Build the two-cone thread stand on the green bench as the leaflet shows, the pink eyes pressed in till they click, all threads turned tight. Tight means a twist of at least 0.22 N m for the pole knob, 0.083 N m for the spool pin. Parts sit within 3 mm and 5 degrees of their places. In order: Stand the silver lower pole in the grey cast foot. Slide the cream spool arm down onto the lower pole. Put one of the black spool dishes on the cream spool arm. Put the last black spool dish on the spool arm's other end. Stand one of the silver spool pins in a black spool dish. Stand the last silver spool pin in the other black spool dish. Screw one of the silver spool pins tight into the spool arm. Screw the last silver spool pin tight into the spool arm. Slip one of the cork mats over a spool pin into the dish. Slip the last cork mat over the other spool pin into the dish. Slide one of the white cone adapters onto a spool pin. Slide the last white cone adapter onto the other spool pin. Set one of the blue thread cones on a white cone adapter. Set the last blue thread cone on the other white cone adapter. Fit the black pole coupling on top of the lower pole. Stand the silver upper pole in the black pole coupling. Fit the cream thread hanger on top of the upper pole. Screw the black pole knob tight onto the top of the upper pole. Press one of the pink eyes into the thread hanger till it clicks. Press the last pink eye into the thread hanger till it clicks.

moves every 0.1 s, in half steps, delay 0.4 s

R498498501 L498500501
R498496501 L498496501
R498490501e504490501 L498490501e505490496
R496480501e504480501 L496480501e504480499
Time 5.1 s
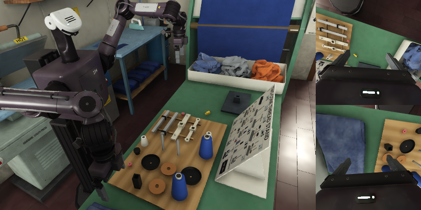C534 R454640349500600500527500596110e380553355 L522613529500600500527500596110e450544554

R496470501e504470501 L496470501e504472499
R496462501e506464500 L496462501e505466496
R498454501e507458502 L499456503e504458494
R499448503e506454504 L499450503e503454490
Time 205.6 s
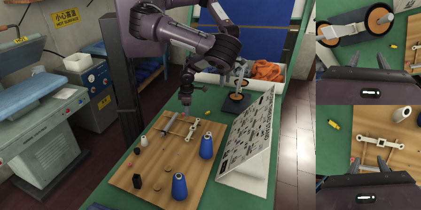C534 R525664468500600500481500402052e545559406 L585652514500600500428500430052e563541572

B459476435
B457475432
B458476434
B462478439
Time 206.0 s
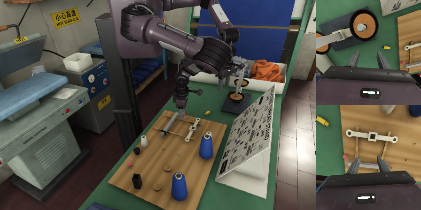C534 R518664462499600499475499403052e529559396 L581652505499600499424499435052e561541560

B468481448
B476486461
B486491476
hold
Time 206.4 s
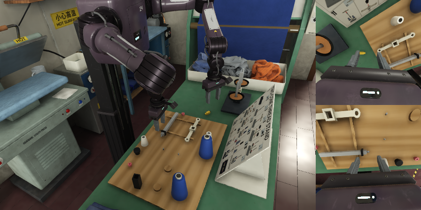C534 R485664442500600500454500411052e488559377 L556651469500600500411500453052e552541532

hold
hold
hold
hold
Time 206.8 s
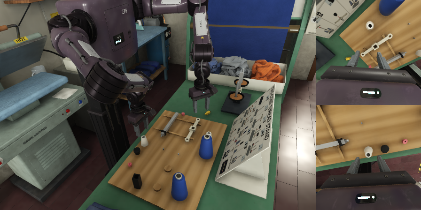C534 R466664435500600500443500418052e461559370 L540651453501600500406501465052e544541515

hold
hold
hold
hold
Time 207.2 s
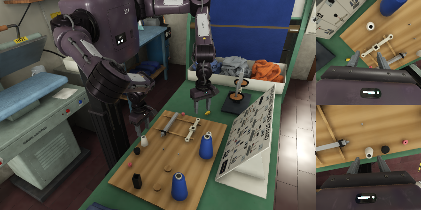C534 R468664435499600500443500418052e461559370 L542652453500600500406500465052e544541515

hold
hold
hold
hold
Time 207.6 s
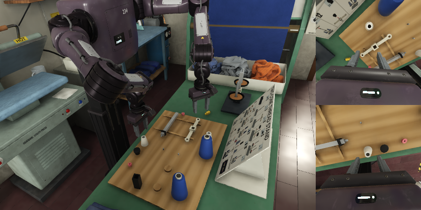C534 R466664435500600500443500418052e461559370 L540651453500600500406500465052e544541515

hold
hold
R497528503
R497556503e489538506
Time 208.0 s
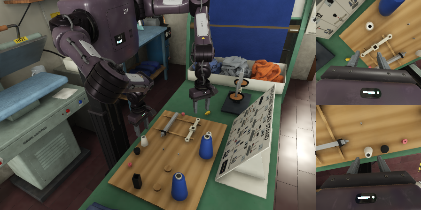C534 R467664435499600500443500418052e461559370 L540652453500600500406500465052e544541515

R496560501499498498500e478548504
R496548501e482538504
R498534501
R498520501500500500460
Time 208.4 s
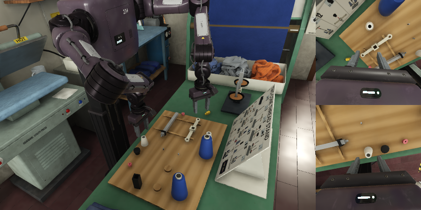C534 R467665435500600500443500418052e461560370 L540652453500600500406500465052e544541515

R500508500500500500460
R499500503500502500460
R498498501500502500460
R498500501500500500469
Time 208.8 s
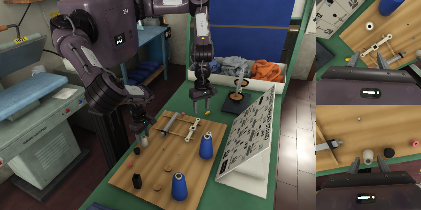C534 R466678435500600500444500417052e458568372 L540652453500600500406500465052e544541515

R498500501
R499498503 L501502496
R499492503 L514526463
R502480499 L528550432
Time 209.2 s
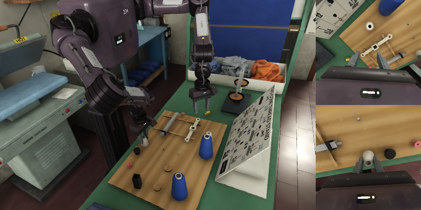C534 R466679435500600500443500418030e458569372 L541652453500600500406500465052e544541515

R514458491500496500500 L529554428
R530438483500492500500 L523542440
R550430473500486500500 L512524464
R566428465500482500500 L505512485
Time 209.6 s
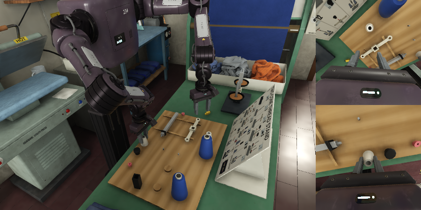C534 R466678436500600500444500417029e458569372 L542654450500600500406500465052e543543511

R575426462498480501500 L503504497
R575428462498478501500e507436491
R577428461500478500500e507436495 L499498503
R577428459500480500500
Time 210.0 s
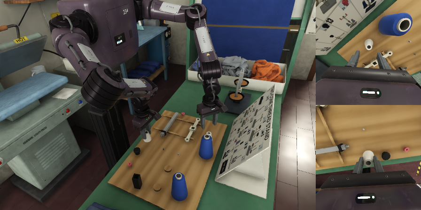C534 R473667431500600500449500414029e458560368 L547664436500600500406500465052e538551497

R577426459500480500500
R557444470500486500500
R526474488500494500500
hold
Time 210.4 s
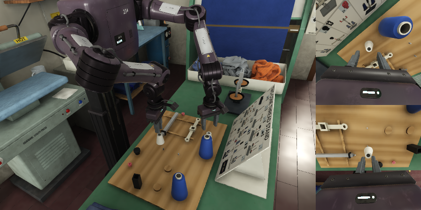C534 R490651422500600500463500407011e459546366 L548664436500600500406500465052e537552496

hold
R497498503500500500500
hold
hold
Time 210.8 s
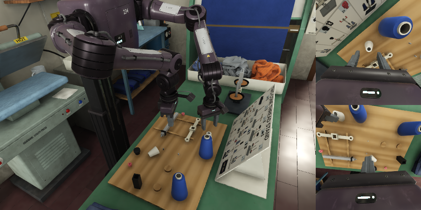C534 R502640416500600500473500404000e459538365 L548664436500600500406500465052e537552497

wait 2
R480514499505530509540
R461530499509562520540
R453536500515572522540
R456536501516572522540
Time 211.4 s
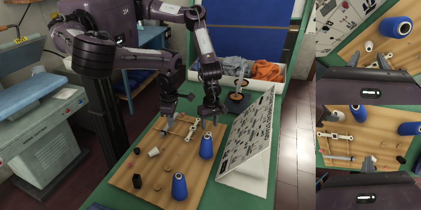C534 R502639416500600501473500404000e459538365 L548664436500600500406500465052e537552497

R458534501520570518540
R460532502521568516540
R463530503521568511530e432528478
R465530504522566509500e427522480
